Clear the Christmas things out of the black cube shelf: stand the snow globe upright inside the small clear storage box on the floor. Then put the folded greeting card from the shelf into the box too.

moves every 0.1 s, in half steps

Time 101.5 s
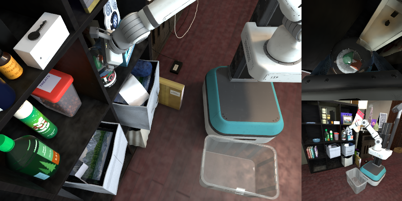C560 R443648373431572508483473595099e567570392

R514496499
R506494499500502502500
hold
hold
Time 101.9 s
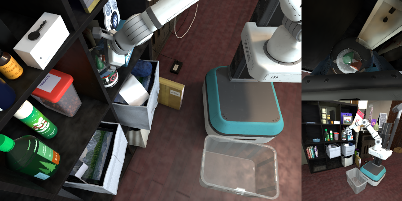C560 R445648373431571511487473595099e568569392

hold
hold
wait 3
R517494492
R534494487500498500500
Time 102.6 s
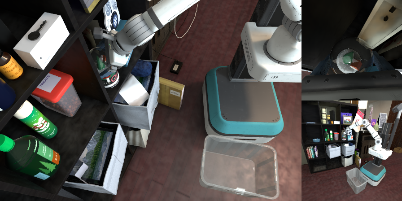C560 R447648372431571510487473595099e569569392

R556492476500498498500
R574492470499498496500
R584490464500492498500
R588490461500484498500
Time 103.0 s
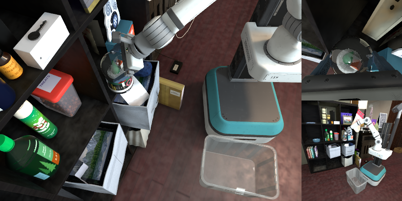C560 R460647366432573508483474595099e578561391

R590494459498476498500
R593496456498470498500
R597500455498466498500
R599504453498462498500
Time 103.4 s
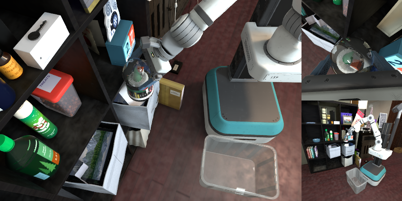C560 R482647356433574491461476589099e591553393

R600514453497460496500
R600524451497462496500
R600534451496464499500
R599542453496466499500
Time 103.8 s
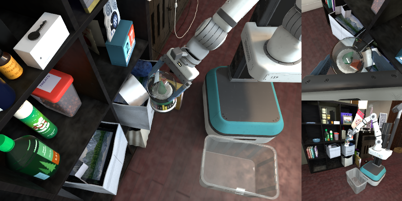C560 R503653346440574471438479575099e600548395

R595548456496470499500
R589554457496476501500
R587562457496480503500
R586568462496486503500
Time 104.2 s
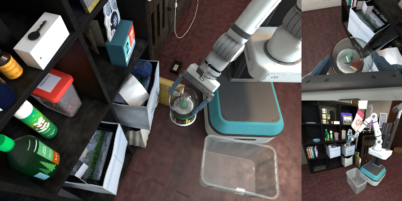C560 R522665337445573460426480565099e602548392

R584572462496490501500
R578572463
R575576466500500502500
R574578470501504504500
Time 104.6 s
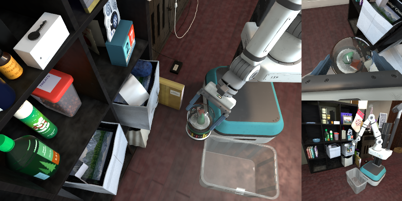C560 R538681330444572458426480564099e598553381

R572580473503506504500
R570582473504508501500
R568582472504510501500
R566582472505512503500
